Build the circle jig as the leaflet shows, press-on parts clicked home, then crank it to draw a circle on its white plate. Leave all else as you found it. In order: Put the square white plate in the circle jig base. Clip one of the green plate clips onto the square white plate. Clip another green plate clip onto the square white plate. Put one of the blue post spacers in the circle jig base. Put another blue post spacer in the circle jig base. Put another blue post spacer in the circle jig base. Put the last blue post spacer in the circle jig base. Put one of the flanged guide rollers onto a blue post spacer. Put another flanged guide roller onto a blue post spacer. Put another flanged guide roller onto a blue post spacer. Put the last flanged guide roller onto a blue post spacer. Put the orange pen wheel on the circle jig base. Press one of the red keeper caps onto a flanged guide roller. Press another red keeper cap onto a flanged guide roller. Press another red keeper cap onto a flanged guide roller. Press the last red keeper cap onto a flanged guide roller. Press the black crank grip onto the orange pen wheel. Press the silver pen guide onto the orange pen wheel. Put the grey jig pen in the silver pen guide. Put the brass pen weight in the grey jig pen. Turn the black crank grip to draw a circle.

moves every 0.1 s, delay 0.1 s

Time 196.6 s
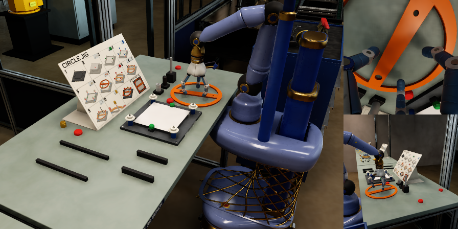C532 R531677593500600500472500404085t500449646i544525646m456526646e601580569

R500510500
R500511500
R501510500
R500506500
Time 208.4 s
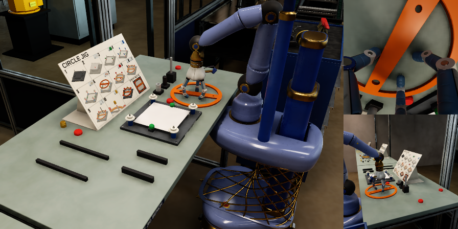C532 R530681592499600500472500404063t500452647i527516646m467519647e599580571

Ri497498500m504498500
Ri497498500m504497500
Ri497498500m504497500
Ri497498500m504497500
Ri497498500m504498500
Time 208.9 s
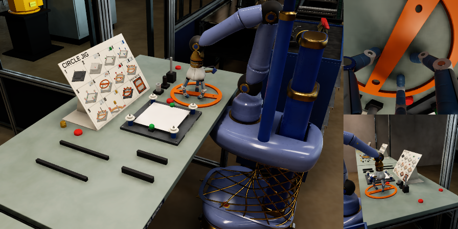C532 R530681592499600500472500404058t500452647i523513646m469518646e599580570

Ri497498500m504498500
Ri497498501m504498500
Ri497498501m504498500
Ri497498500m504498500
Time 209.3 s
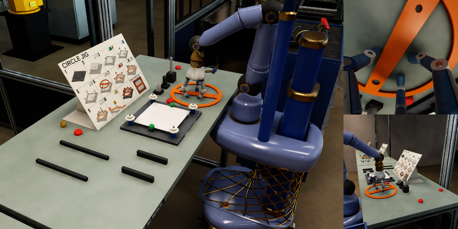C532 R530681592499600500472500404054t500452647i520511646m471517646e599580570

Ri496497500m504498500
Ri496497500m504498500
Ri496498500
Ri496498500m503498500
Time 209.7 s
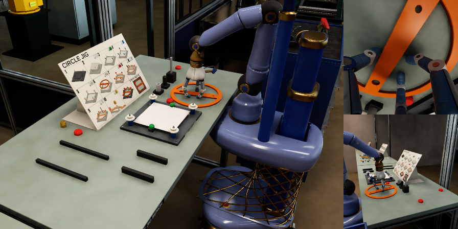C532 R530681592499600500472500404048t500452647i516509646m475515646e599580571

Ri496498500m503498500
Rm503498501
Ri497498501m503498501
Ri497498501m503498501
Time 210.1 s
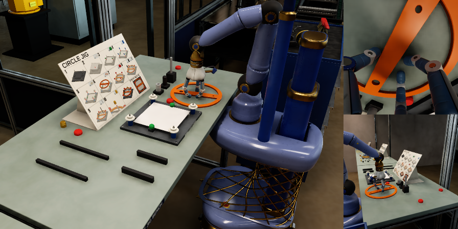C532 R530681592499600501472500404042t500452647i512507646m478513646e599580571

Ri496498500m504497500
Ri495497500m505497500
Ri495497500m505497500
Ri496498500m504497500
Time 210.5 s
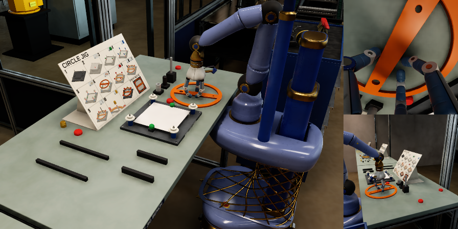C532 R530681592499600501472500404037t500452647i508505646m481511647e599580570

Rm504497500
Rm504497500
Rm504498500
Rm504498500
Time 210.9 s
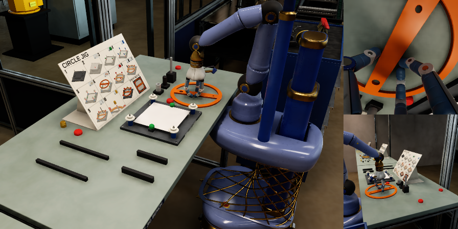C532 R530681592499600501472500404030t500452647i504502646m486508646e599580571

Rm504498500
hold
Rm504498501
Rm504498500
Rm504498500
Ri499500500m505497500
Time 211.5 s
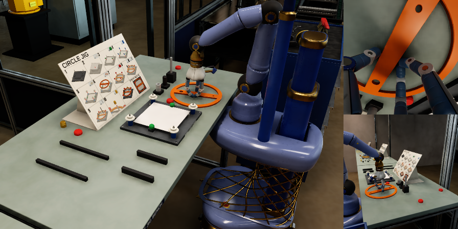C532 R530681592499600501472500404026t500452647i505502647m492505647e599580571

hold
Rt500502500i497499499m503498499
Rt500506499i491497495m507496495
Rt500510499i487494493m511494493
Rt500510499i487494493m512494493
Rt500509499i487495493m512494493
R500501501t500509499i487494493
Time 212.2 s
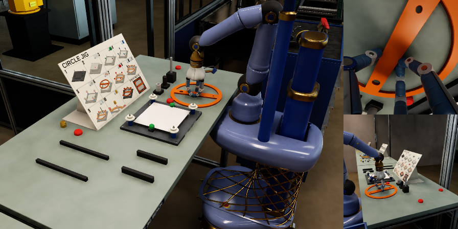C532 R530681592500600501472501404021t500456646i504501646m493503646e599580571

hold
R500501500
Rm513494493
hold
hold
R500503500
R500505500i487494492
R500507501
R500509501
R500510501
R500512501
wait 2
Rt500512498i485494491m515494492
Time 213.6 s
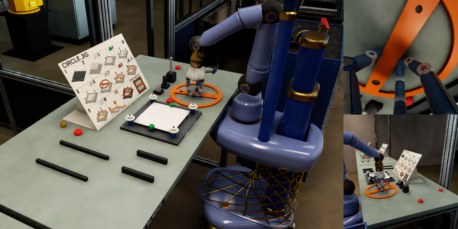C532 R530681591499600501472501404021t500455647i504500646m493502646e599580571

Rt500517496i480491486m520491487
Rt500518496i479490485m521490486
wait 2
R501505501
R501498501
R501491499
R502487494
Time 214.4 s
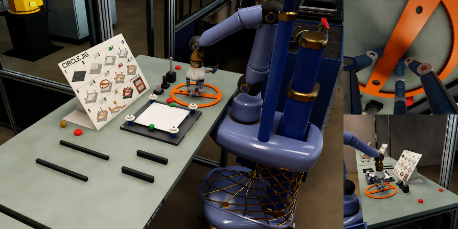C532 R530681592500600501472501404020t500457646i503500646m493502646e599580570

R506489483t500512497i478491485m522492486
R510492473
R510495474
R507498481
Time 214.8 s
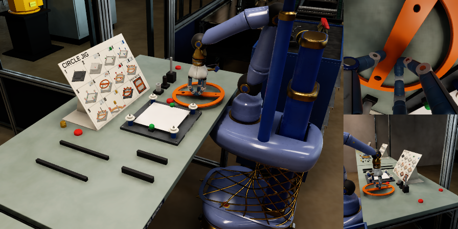C532 R533677584499600501472501404016t500462645i504498646m494500646e606581566

R503499490
hold
Rt500511497i481499487m522494486
Rt500505499i496506499m512491490
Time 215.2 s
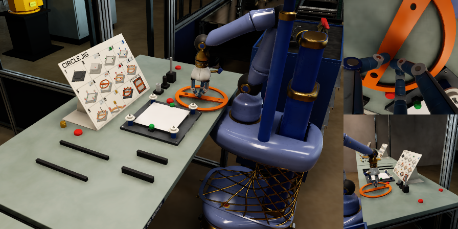C532 R535676579500600501472501404017t500472643i490486635m504500642e609582564

Rt500496505i518517516m490504507
Rt500496505
Rt500499503
Rt500486503
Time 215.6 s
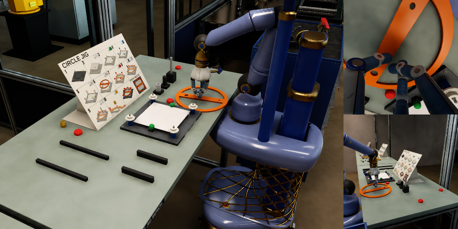C532 R535676579500600501472501404015t500473645i490489636m504502644e609582565

Rt500460500m499495499
Rt500463499
Rt500478497
Rt500499498
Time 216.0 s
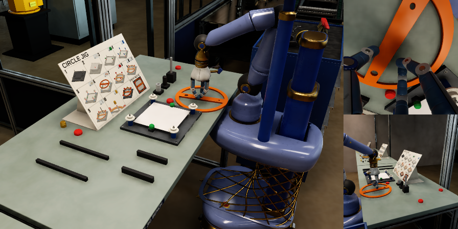C532 R535676579500600501472501404032t500441648i502497645m495507649e609582565

Rt500508500
Rt500510500i499503500
Rt500509500
Rt500506500
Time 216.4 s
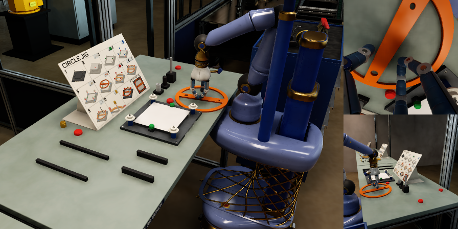C532 R535676579500600501472501404031t500443647i505499647m493505649e609582565

Rt500505500
Rt500505500
Rt500505500
Rt500505500
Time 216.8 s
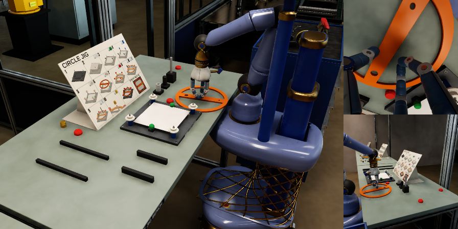C532 R535676579500600501472501404026t500450647i505500647m493505649e609582565

Rt500505500
Rt500505500
Rt500505500
Rt500505500
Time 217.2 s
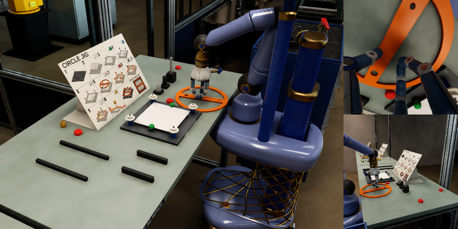C532 R535676579500600501472501404022t500456647i505500647m493504649e609582565

Rt500505500
Rt500505500
Rt500505500
Rt500505500
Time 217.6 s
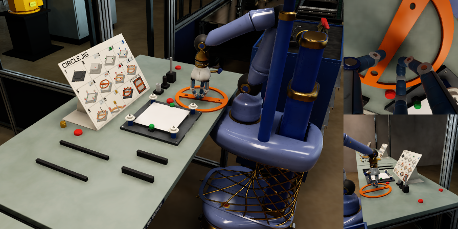C532 R535676579500600501472501404018t500462647i505500647m493504649e609582565

Rt500505500
Rt500505500
Rt500505500
Rt500505500
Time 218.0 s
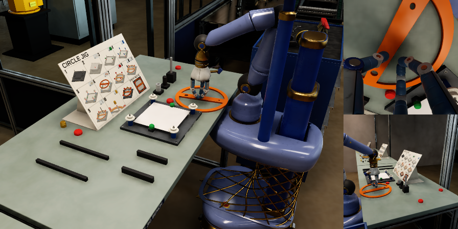C532 R535676579500600501472501404014t500468647i505500647m493504649e609582565

Rt500505500
Rt500505500
Rt500505500
Rt500505500
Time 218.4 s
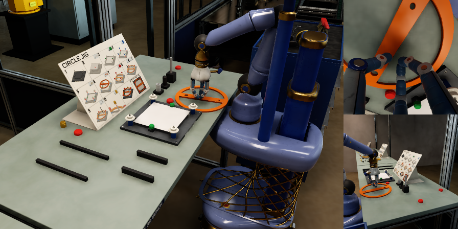C532 R535676579500600501472501404010t500474647i505500647m493504649e609582565

Rt500506500
Rt500505500
Rt500505500
Rt500507500i500503500m501499498
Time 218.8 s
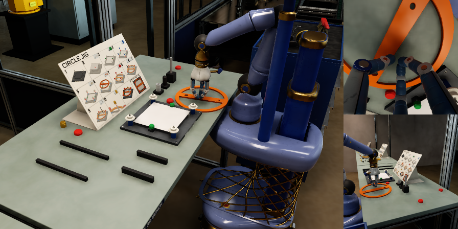C532 R535676579500600501472501404006t500481647i505500647m493504649e609582565

R501500501t500501500i510509500m492504498
R502500504500501500500t500493500i514511500m487507498
R503501505500502500500t500486500i518512500m483510499
R503501506500502500500t500483500i518511500m482510500
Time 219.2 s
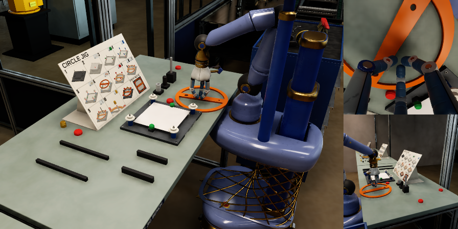C532 R535676580500600501471500404013t500483647i511506647m489507646e609582564

R502500504t500482500i518511500m482510500
R501500502t500482500i517510500m483510500
Rt500482500i517510500m483510500
Rt500485500i514508500m486508500
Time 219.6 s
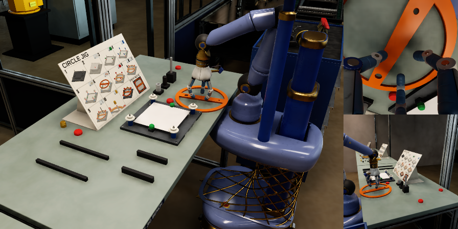C532 R536676582499600501470500405059t500462647i532519647m468519647e609582564

hold
hold
R500501500
R501505500
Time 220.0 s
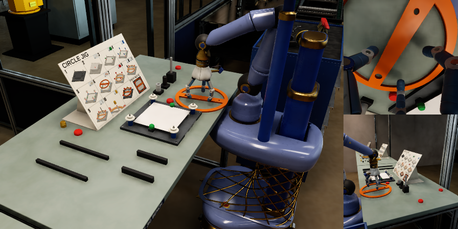C532 R536676582500600501470500405089t500447647i545526647m455526647e609582564

R501509499
R501511499
R501511500
hold
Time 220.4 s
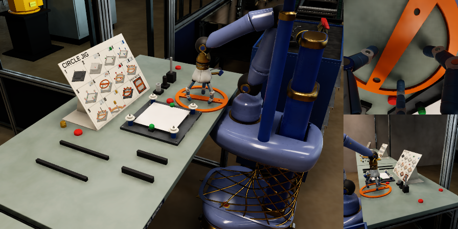C532 R536680581500600501470501405090t500447647i546526647m454526647e608582565

R500501500
Rt500505500i496498500m504497500
hold
Ri496498500
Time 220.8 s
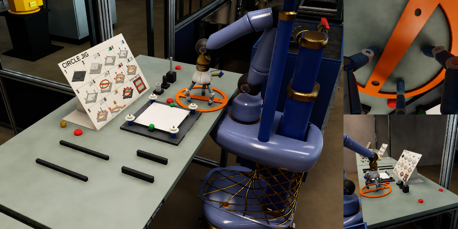C532 R536681581500600500470500405088t500449647i546526647m455526646e607582565

Rt500505500i496498500m505498500
Rt500505500i496498500m505498500
Rt500505500i496498500
Rt500500499i496497500m504498500
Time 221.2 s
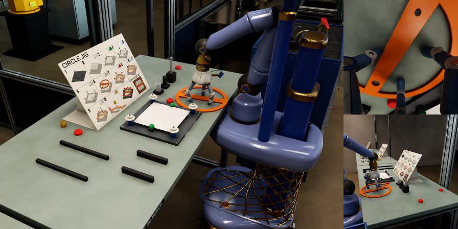C532 R536681581500600500470500405079t500454647i543525647m459524646e607582565

Ri496497500m504497500
Ri496497500m504497500
Ri496498500m504497500
Ri496498500m504498500
Ri496498500m504498500
Ri496498500m504498500
Ri496498500m504498500
Ri496498500m504498500
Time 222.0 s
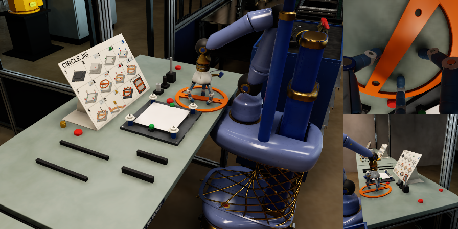C532 R536681581500600500470500405069t500454646i537521646m466520646e608582565

Ri496498500m504498500
Ri496498500m504498500
Ri496498500m504498500
Ri496498500m504498500
Ri496498500m504498500
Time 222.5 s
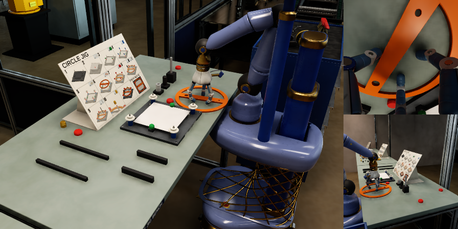C532 R537681581500600500470500405063t500454646i533519646m471517646e608582565

Ri496498500m504498500
Ri496498500m504498500
Ri496498500m504498500
Ri496498500m504498500
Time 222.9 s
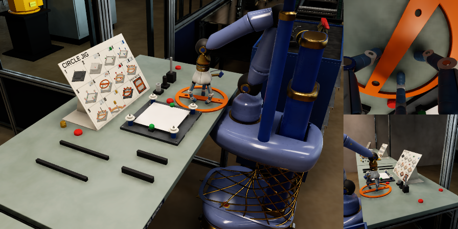C532 R537681581500600500470500405057t500454646i530517646m475515646e607582565

Ri496498500m503498500
Ri496498500m503498500
Ri496498500m503498500
Ri496498500m503498500
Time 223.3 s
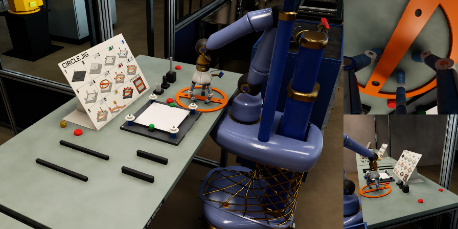C532 R536681581500600500470500405052t500454646i526515646m479513646e607582565

Ri497498500m503498500
Ri497498500m503498500
Ri497498500m503498500
Ri497498500m503498500
Ri497498501m503498501
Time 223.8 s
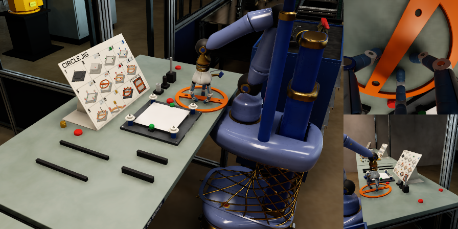C532 R536681581500600501470500405046t500454646i522513646m482510646e607582565

Ri497498501m503498501
Ri497498500m504498500
Ri495497500m505497500
Ri495497500m505497500
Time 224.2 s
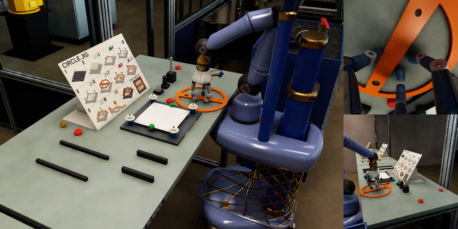C532 R536681581500600501470500405041t500454646i519511647m485508647e608582565

Rm504497500
Ri496497500m504497500
Ri495497500m505497500
hold
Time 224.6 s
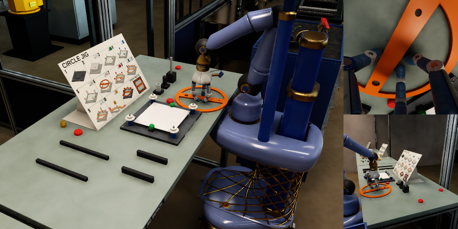C532 R536681581500600501470500405033t500454646i515509647m491505647e608582565

Rt500500501i495497500m505498500
Ri495497500
Rm502499500
Ri495497500
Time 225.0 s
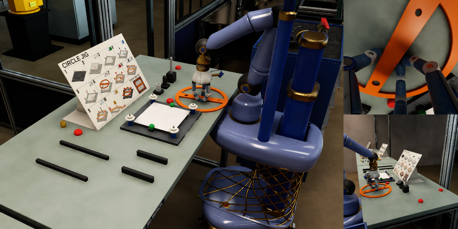C532 R536681581499600501470500405026t500454647i510505647m495503647e608582565

Ri496498499
Rt500504499i495497497m506497497
Rt500508499i491495494m511495494
Rt500511498i488494492m513493492
hold
Ri488494493m513493492
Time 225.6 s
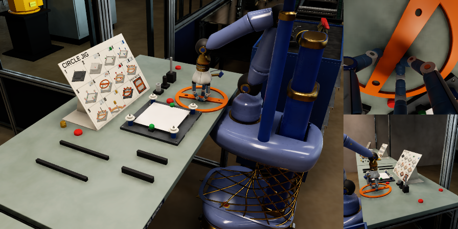C532 R536681581499600501470501405021t500456646i507502646m496501647e608582565

hold
hold
hold
R500503500t500513498i484493490m516491489
R500505500i483492489m517491488
R500507500t500514497m517491488
R501508500
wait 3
R501503500
R501497501499500500500
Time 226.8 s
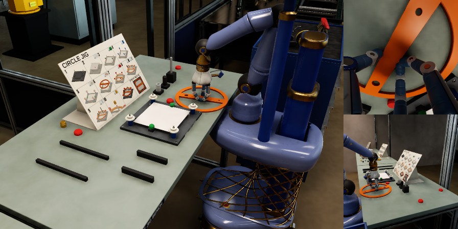C532 R536681581499600501469501405020t500456646i507502646m497501646e607582565

R501489501497500501500
R500483500495500502500
R498484497495500502500t500508499i481493490
R497489493497500501500i480495490m516497490
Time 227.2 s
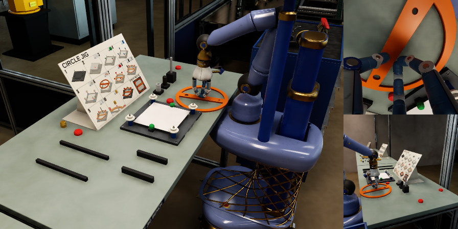C532 R536676581497600496469495405013t500470644i507497645m497495645e610583564

R496498492t500496503i498506502m500507502
R497504494t500499503i497506502
R499504497i497505501
R500501499t500503501
